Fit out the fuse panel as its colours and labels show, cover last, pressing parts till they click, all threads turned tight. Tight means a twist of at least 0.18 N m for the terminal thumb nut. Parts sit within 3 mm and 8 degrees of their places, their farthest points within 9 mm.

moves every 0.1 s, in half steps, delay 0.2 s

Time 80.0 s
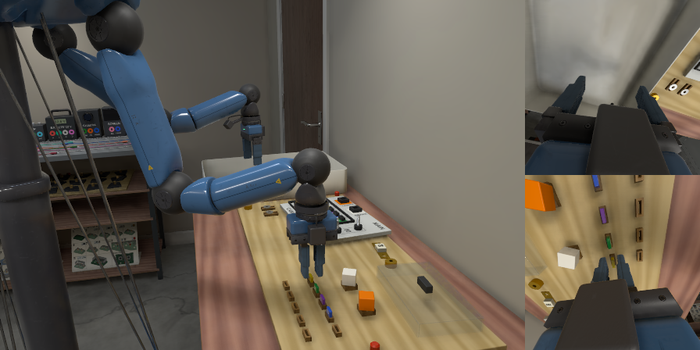C517 R523617450500600500402500482019e450576474 L489596614500600500536500407094e415553586

R501512502
R500512500
R500510500
hold
R498502501
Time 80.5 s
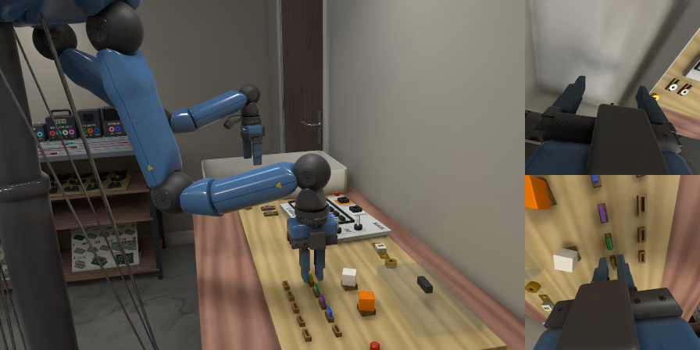C517 R524620450500600500401500483019e449577474 L489596614500600500536500407094e415553586

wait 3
R500500500500500500481
hold
hold
R499498498
hold
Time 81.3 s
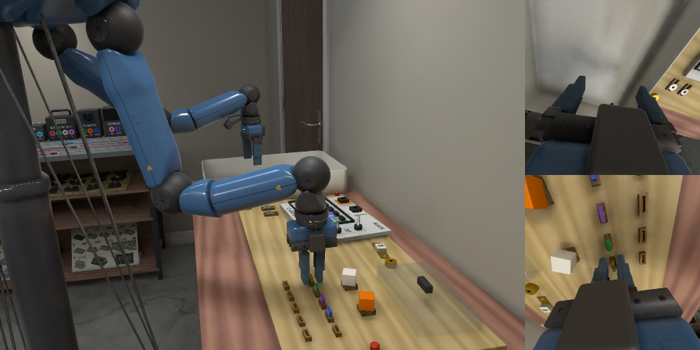C517 R524621450500600500401500483019e449577474 L489596614500600500536500407094e415553586

hold
hold
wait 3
R500492500499500498500
R501480502
R502464513499500498500
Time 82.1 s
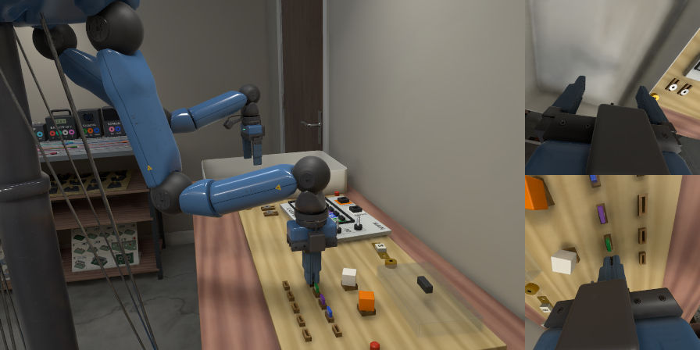C517 R523621450500600500401500483004e449577474 L489596614500600500536500407094e415553586

R506452526
R510458553499500498500
R517472579501500497500
R520486595501498497500
R523494600
